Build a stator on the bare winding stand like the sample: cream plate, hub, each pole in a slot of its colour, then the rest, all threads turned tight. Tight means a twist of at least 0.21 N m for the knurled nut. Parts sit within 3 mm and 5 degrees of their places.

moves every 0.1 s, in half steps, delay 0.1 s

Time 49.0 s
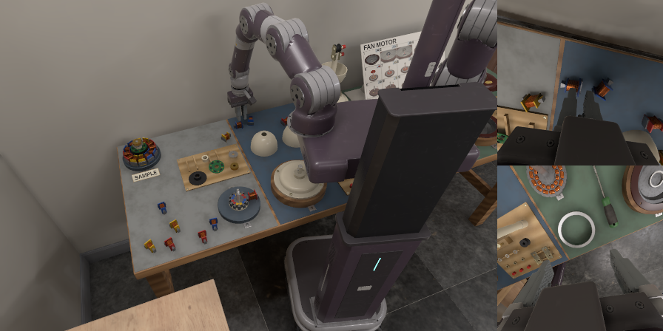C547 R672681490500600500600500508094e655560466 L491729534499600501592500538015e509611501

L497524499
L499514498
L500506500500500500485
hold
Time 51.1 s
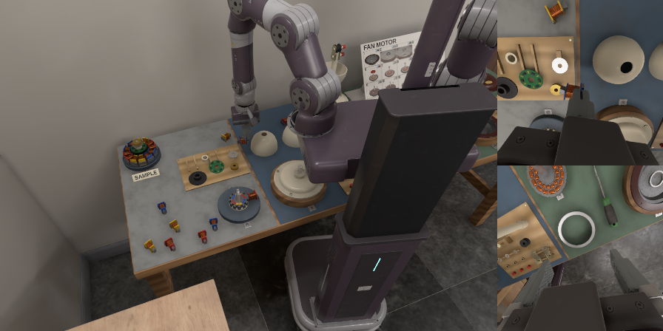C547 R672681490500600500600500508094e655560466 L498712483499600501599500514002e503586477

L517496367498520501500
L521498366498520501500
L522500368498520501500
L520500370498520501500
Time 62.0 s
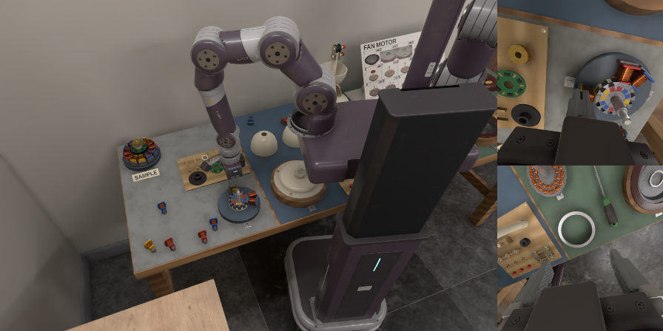C547 R672681490500600501600500508094e655560466 L485728442499600500535501406002e481601442

hold
hold
L500496500
L493478498
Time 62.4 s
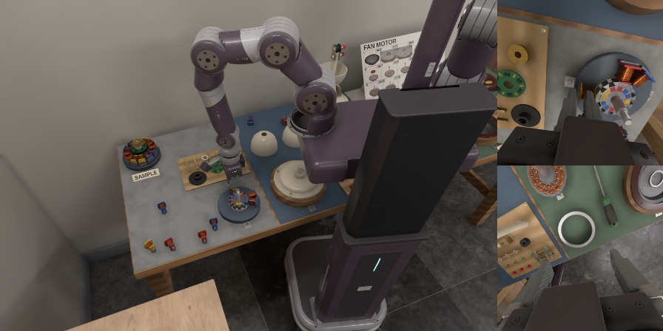C547 R672681490500600501600500508094e655560466 L485728442499600501535501406015e481601442

L479462494500498500500
L438470484500496500500
L397488471498494501500
L370498465500492500500e479516467
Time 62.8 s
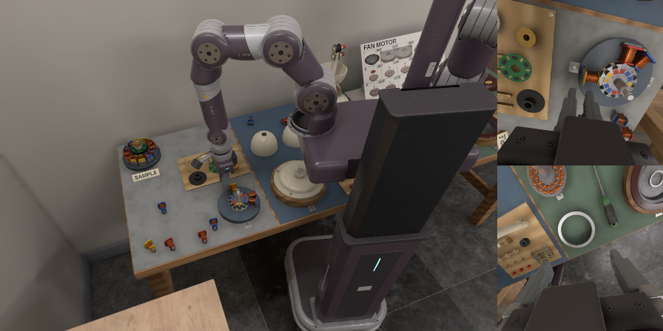C547 R672681490500600500600500508094e655560466 L476723440499600500536501407015e482596440

Re500500500 L359500464500492500500e478526469
L360500466500492500500
L363498465498492501500
L368500466499492503500
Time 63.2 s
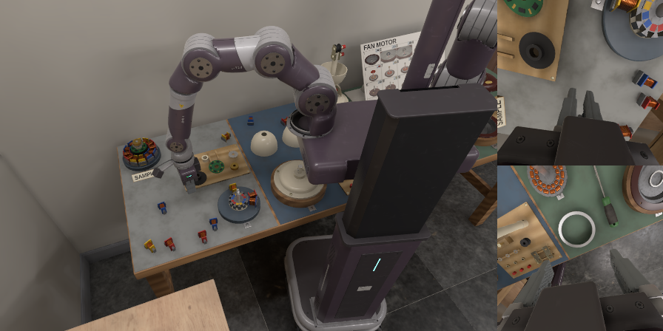C547 R672681490500600501600500508094e655560466 L447723432500600501542500409015e477601433

L377502467499494503500
R502500499 L413516477499496503500
L452528488499496503500
L482522495
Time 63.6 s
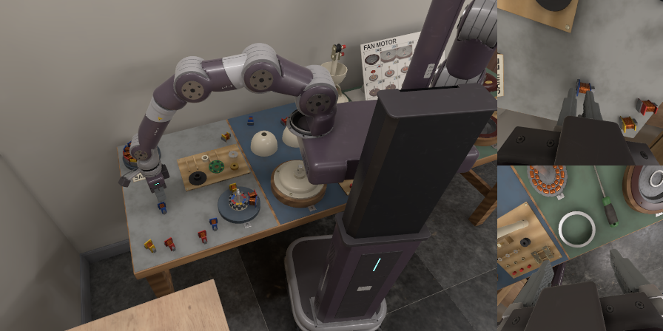C547 R671681490500600501600500508094e655560466 L425725427500600500545500411015e470613430

hold
hold
hold
hold
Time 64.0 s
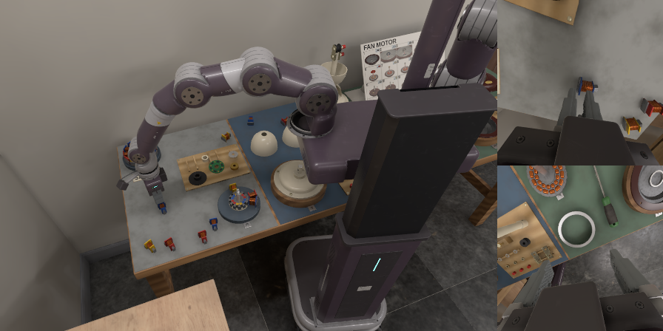C547 R672681490500600501600500508094e655560466 L423727426499600500546500411015e469617429

hold
L503512501500502500500
L505524503500506500500
L505528503
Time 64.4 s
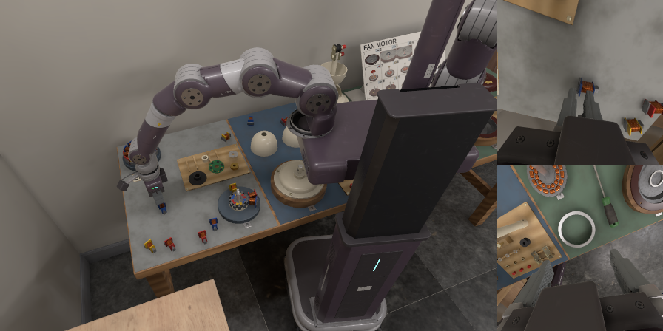C547 R672681490500600501600500508094e655560466 L423729426499600500545500411015e469618430

L503522501
L503514501
L502506499501500502485
hold
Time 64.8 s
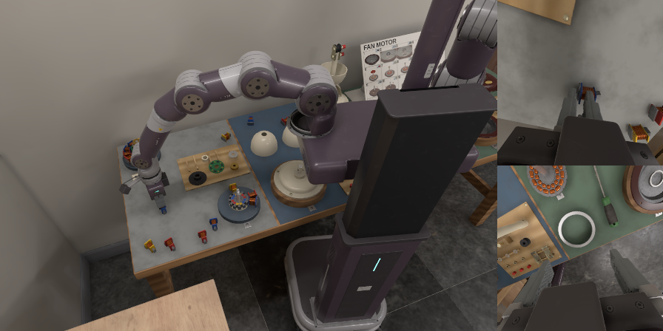C547 R672681490500600501600500508094e655560466 L423733427499600500544500410010e469622430

hold
hold
L503500501
L503482501
L506460500500498500500
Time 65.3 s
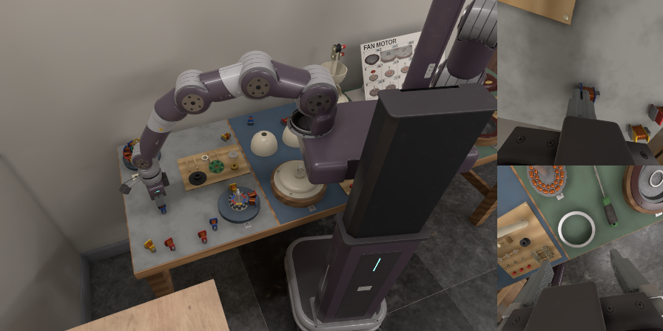C547 R672681490500600501600500508094e655560466 L423733427499600500544501410002e469622430

L519432500500490500500
L540424502499480498500
L569444506499466498500
L594474506501454497500
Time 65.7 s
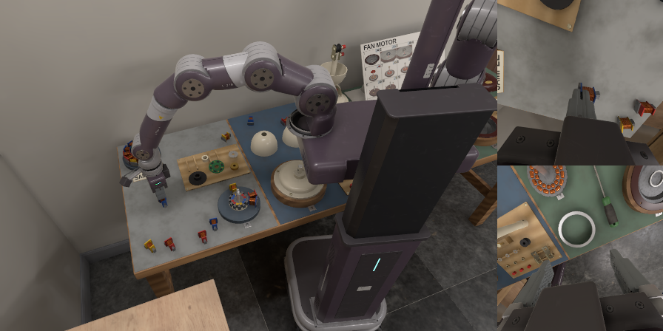C547 R672681490500600501600500508094e655560466 L427722427498600500550501413002e471609430

L605492507501446497500
L607498507501444497500
L607500508499444498500
L607500508500444500500
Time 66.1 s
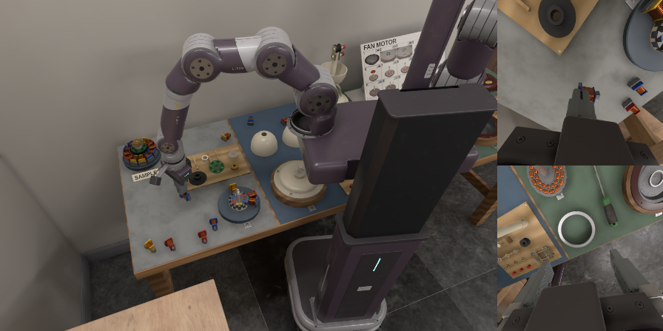C547 R672681490500600501600500508094e655560466 L447719428499600500578501437002e478598430

L604500510500448500500
L597500508501452497500
L575500504501462497500
L551500503499474498500
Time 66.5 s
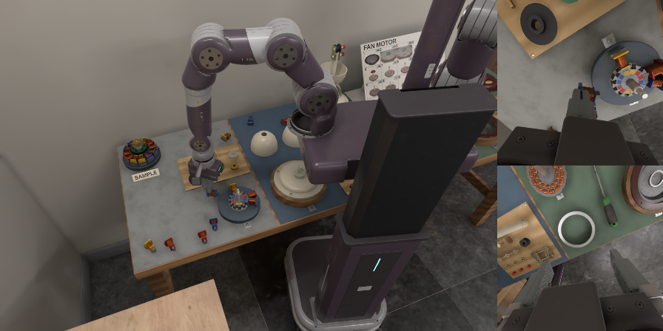C547 R672681490500600501600500508094e655560466 L468719430498600500596502471002e483593431

L528500502499486498500
hold
hold
hold
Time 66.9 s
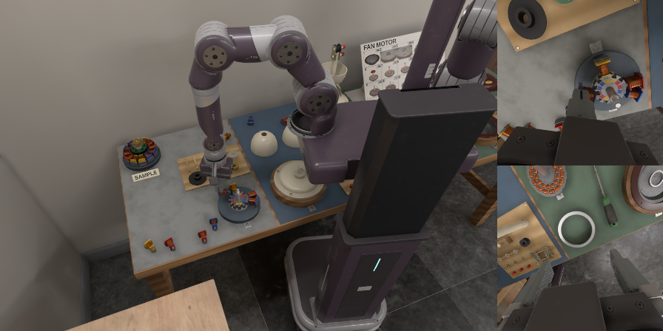C547 R672681490500600501600500508094e655560466 L475719430499600500599501483002e485593431

Re501500502 L500512500e508514500
Re501500504 L500524500501498502500e508528500
Re501500504 L502528499e506530498
L500522500
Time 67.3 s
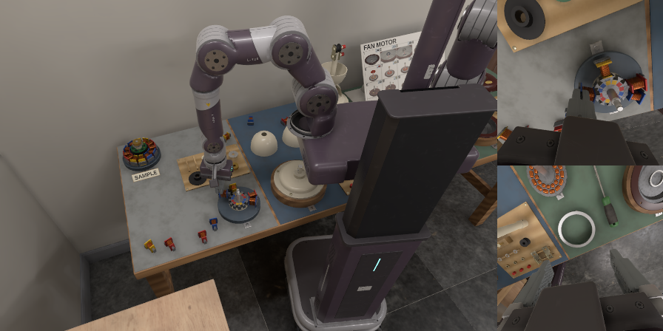C547 R672681490500600500600500508094e655560467 L475722430499600500599501484002e486596431

L500514500
hold
hold
hold
